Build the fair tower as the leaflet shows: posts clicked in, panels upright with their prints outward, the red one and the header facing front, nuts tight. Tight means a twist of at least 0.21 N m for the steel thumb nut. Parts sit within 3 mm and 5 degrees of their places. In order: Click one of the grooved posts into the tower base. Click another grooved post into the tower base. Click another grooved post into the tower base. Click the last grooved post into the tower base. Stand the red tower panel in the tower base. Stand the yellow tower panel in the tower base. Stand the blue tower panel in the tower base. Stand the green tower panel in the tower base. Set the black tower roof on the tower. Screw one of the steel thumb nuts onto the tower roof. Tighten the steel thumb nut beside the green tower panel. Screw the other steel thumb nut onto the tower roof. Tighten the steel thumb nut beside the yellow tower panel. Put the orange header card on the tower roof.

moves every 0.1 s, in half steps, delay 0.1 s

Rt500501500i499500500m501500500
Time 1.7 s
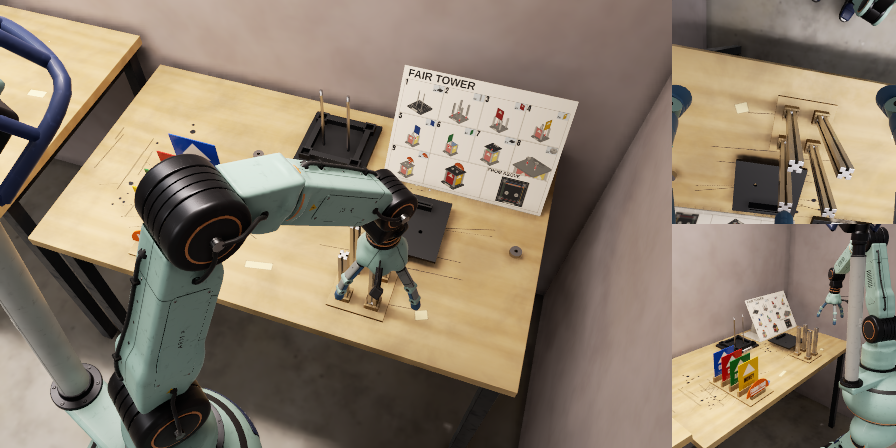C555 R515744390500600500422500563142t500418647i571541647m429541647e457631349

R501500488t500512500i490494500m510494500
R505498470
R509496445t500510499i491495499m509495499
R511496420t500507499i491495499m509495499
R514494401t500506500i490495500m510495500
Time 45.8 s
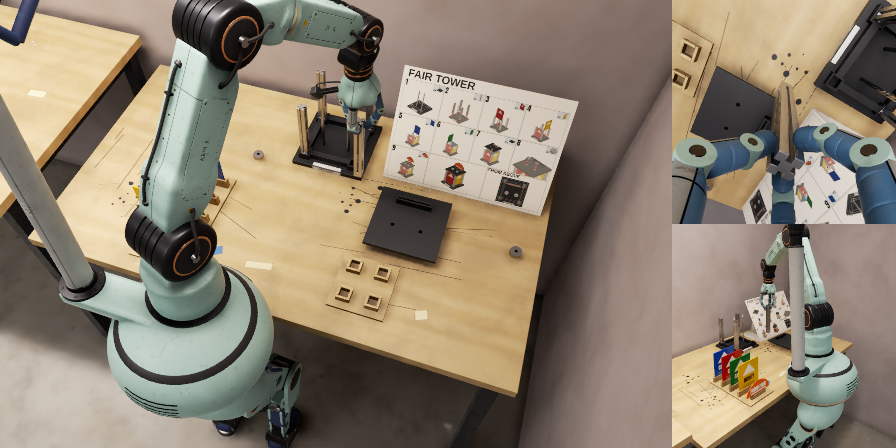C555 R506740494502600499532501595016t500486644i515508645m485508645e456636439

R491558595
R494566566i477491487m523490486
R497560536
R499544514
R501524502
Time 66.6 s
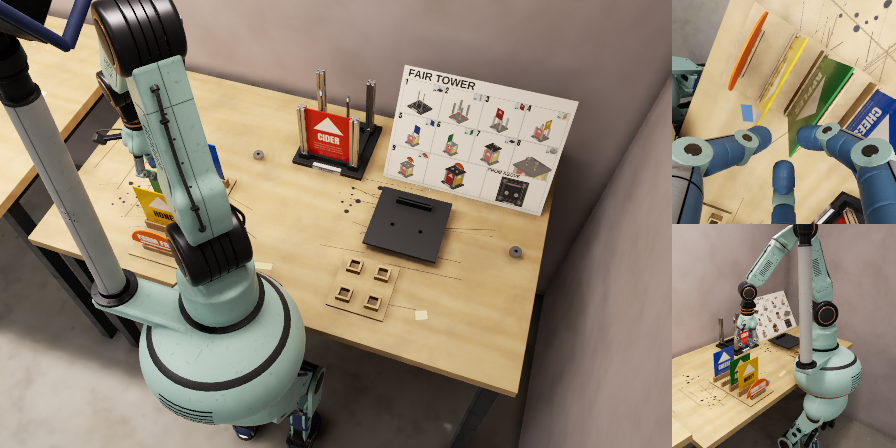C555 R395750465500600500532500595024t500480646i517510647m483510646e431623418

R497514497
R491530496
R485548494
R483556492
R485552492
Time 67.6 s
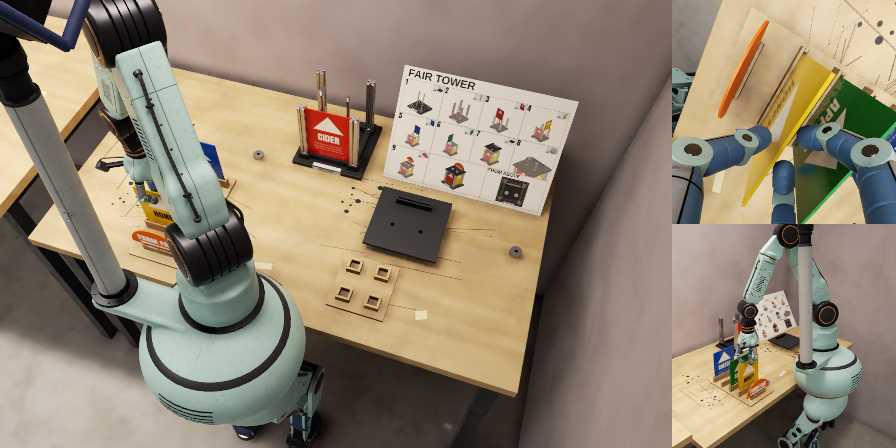C555 R390770462500600500532500595024t500480646i517510647m483510646e419631433

R500516498
R499520498t500504500i495497500m504498500
R498514500t500504500i495497499m504498500
Rt500504500i495497499m504498500
Rt500504500i495497500m504498500
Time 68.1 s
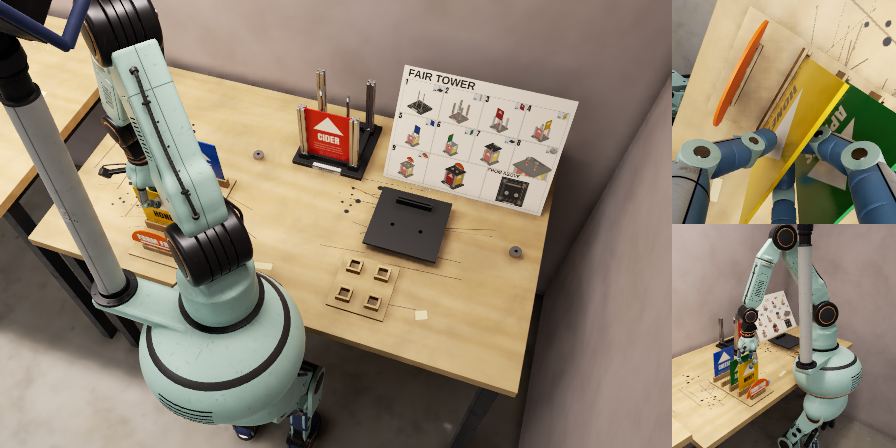C555 R390773462500600500532500595010t500487646i510506646m488507647e417632435

Rt500504500i496498500m505497500
Rt500501500i499500500
Rt500499500i501500500m505497500
Rm505497500
Rt500514493i484490489m516491489
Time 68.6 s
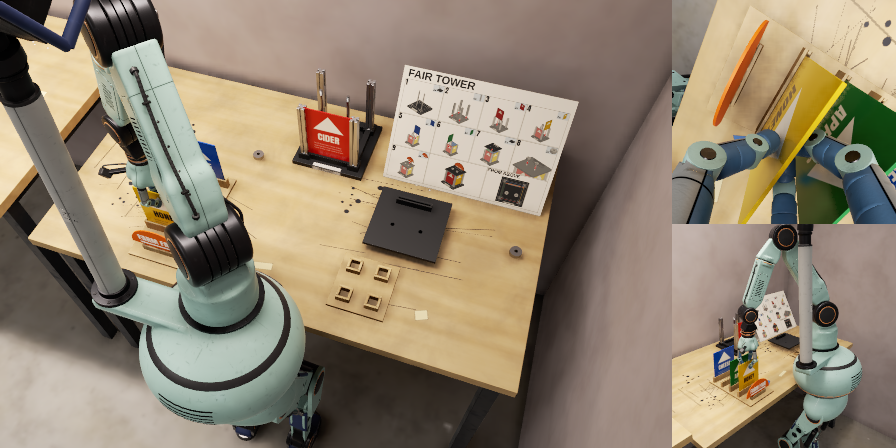C555 R390773462500600500532500595005t500487647i509505647m493505647e417632435

Rt500526484i469482474m528483474
Rt500534474i462478459m536479458
R500498500t500532476i463479461m535479460
R500482500m534479461
R500462500
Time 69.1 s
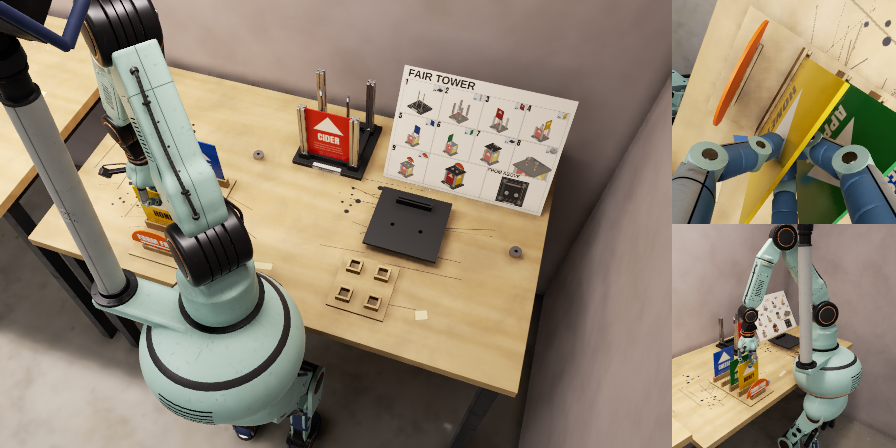C555 R390772462500600500532500595000t500491645i505503645m496503645e418632434

R500444500
R502430499500498498500
R506426499
R506454499
R504486501
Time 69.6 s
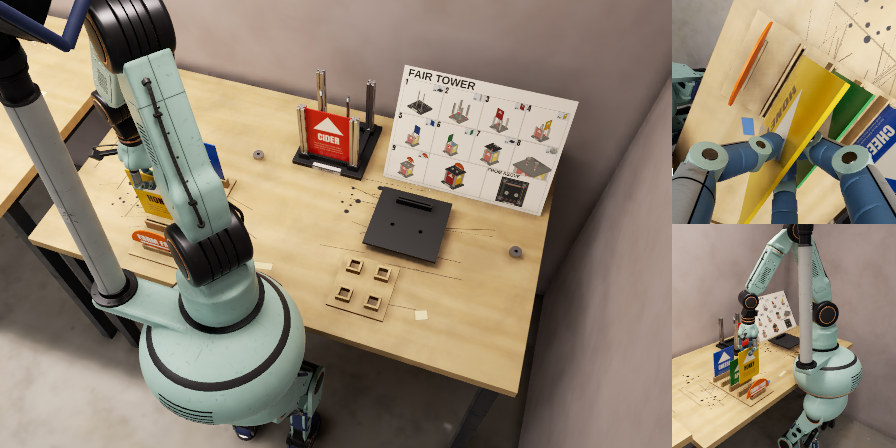C555 R391756462500600501531499595000t500491645i505503645m496503645e427624422

hold
R500500502
hold
R504500499
R520500501500498500500
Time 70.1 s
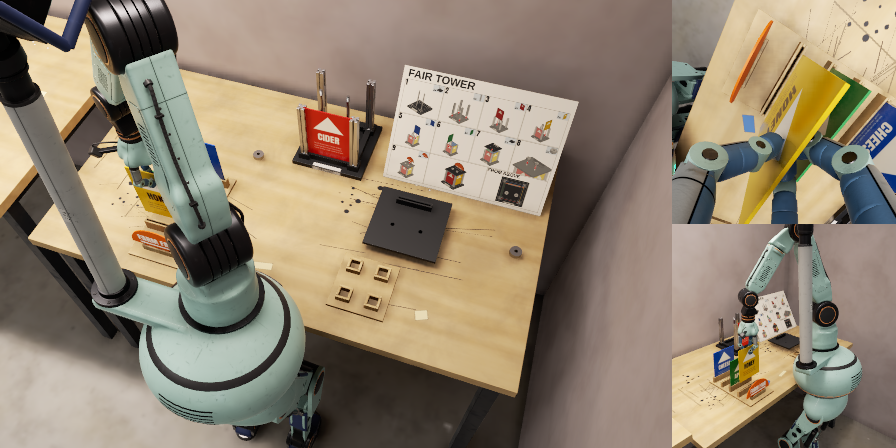C555 R391756462500600500532500595000t500491645i505503645m496503645e427624422

R541500502500496500500
R570498501500490500500
R596496503500482500500
R618490506500474500500
R630486509500468500500
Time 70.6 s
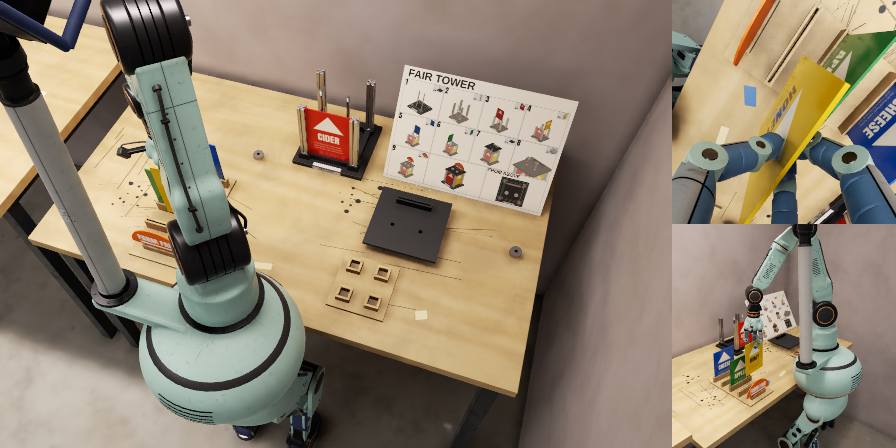C555 R412755463499600500519500598000t500491645i505503645m496503645e436622417

R633480512500460498500
R630472517500456498500
R621460526500452498500
R617450537501450496500
R607440549499448496500
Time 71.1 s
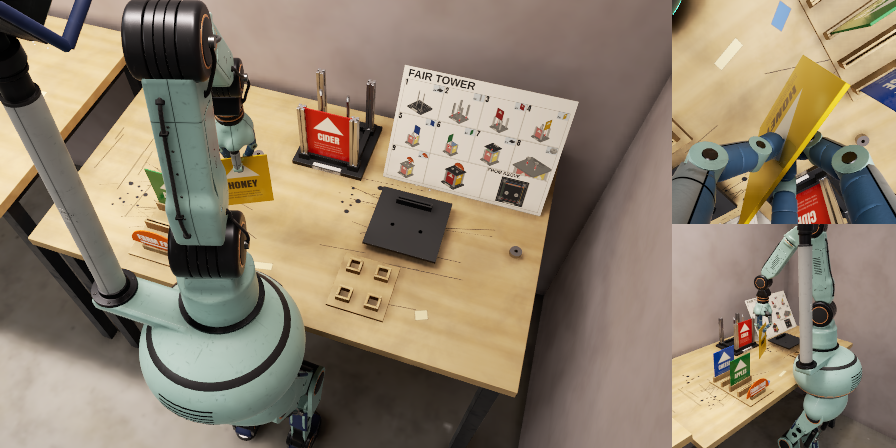C555 R443747468498600500482499598000t500491645i505503645m496503645e443620410

R599434559499446496500
R588432569500444498500
R584430578500444498500
R578434583500448498500
R579436588500448498500
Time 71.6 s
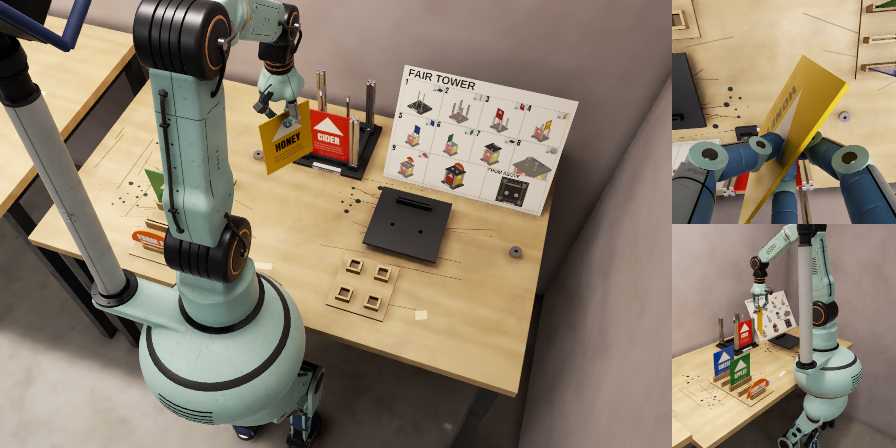C555 R468729486498600499437499577000t500491645i505503645m496503645e447621414

R580442592500450498500
R582450594500456498500
R586458595502460499500
R588466596502464500500
R590480596500470500500
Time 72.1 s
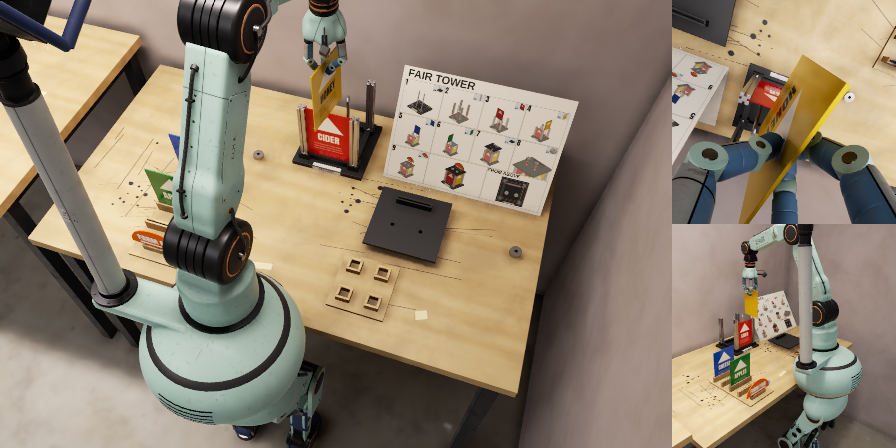C555 R493714513498600499409498542000t500491645i505503645m496503645e460632436

R588498594500478498500
R574524576502488499500
R553544554
R528548529
R510540511
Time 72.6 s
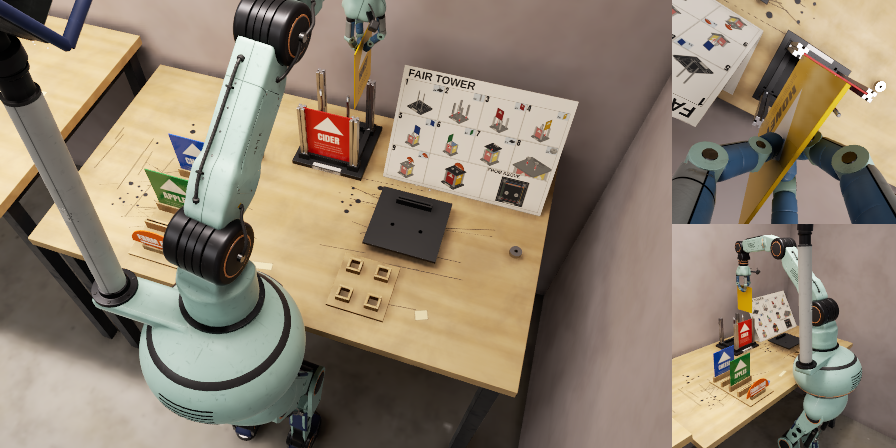C555 R510721530498600499405498532000t500491645i505503645m496503645e472650454

R501522502
hold
hold
hold
R496506499500502500500
R493512494
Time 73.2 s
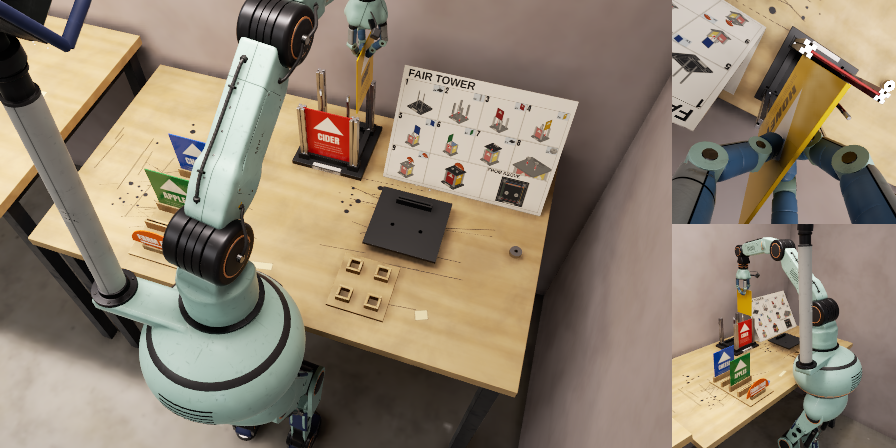C555 R510724531498600499405498532000t500491645i505503645m496503645e472650454

R495510495
R498506500
R500506500
R500510500
R500510500
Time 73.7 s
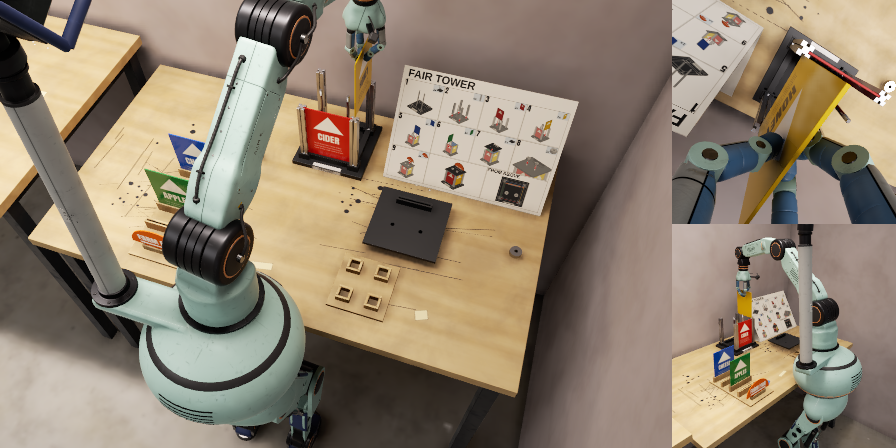C555 R509726530498600499405498533000t500491645i505503645m496503645e471650454

R500512500
hold
hold
R500500500
hold
R500504500
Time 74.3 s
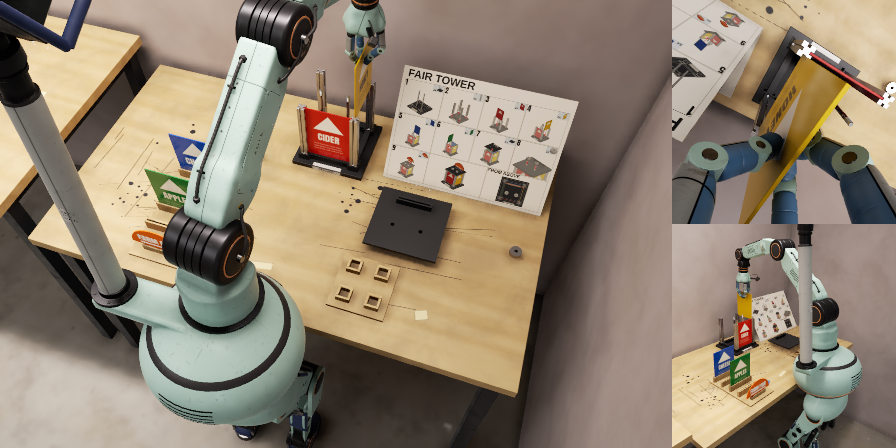C555 R509729530498600499405498533000t500491645i505503645m496503645e471650454

R500520500500500502500
R500542500
R502568500
R500588500
R500598500
